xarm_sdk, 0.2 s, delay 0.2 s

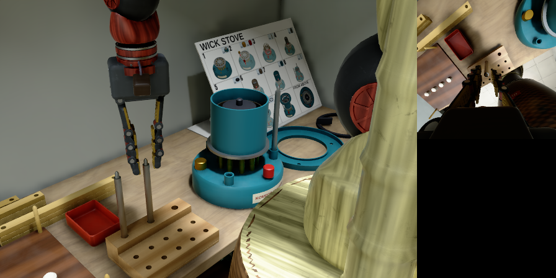R 428 6 185, 0 0 -100, -58 -81 0, 24. Camera -80 435 564, 57 -68 -46, -77 -64 -1
arm.set_servo_cartesian([428.5, 5.9, 185.1, -179.8, -0.2, -35.5])
arm.set_gripper_position(155)

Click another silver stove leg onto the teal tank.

arm.set_servo_cartesian([427.2, 6.3, 171.5, -179.8, -0.2, -35.5])
arm.set_gripper_position(0)
